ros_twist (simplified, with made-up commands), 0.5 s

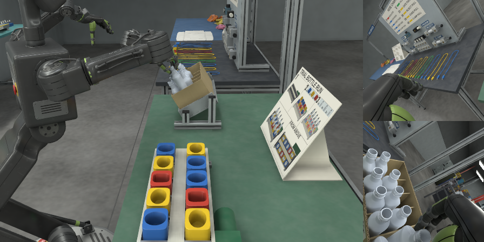R 541 19 245, 43 -25 -87, 88 31 35, 15, tips 15 31 124, 24 61 126, 6 62 125, -10 40 59, -21 40 54. L 375 414 336, 30 10 -95, -89 -32 -31, 96, tips 15 12 123, 21 -106 124, 4 -106 125, -13 -107 122, -28 -104 102. Base. Camera -144 -1337 654, 43 81 -39, 88 -48 -2

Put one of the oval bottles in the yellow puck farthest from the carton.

right_twist: {linear: {x: -0.091, y: -0.041, z: 0.135}, angular: {x: 0.03, y: 0.04, z: -0.01}}
right_gripper: {position: 0.000}
right_thumb: {thumb_x: 0.002, thumb_y: 0.006, thumb_z: -0.004}
right_index: {index_x: 0.001, index_y: -0.003, index_z: -0.002}
right_middle: {middle_x: -0.001, middle_y: -0.003, middle_z: -0.002}
right_ring: {ring_x: -0.002, ring_y: 0.003, ring_z: -0.004}
right_little: {little_x: -0.001, little_y: 0.003, little_z: -0.004}
left_twist: {linear: {x: -0.001, y: 0.000, z: 0.000}, angular: {x: 0.00, y: 0.00, z: 0.00}}
left_gripper: {position: 0.096}
left_thumb: {thumb_x: 0.000, thumb_y: 0.000, thumb_z: 0.000}
left_index: {index_x: 0.000, index_y: 0.000, index_z: 0.000}
left_middle: {middle_x: 0.000, middle_y: 0.000, middle_z: 0.000}
left_ring: {ring_x: 0.000, ring_y: 0.000, ring_z: 0.000}
left_little: {little_x: 0.000, little_y: 0.000, little_z: 0.000}
cmd_vel: {linear: {x: 0.000, y: 0.000}, angular: {z: 0.000}}
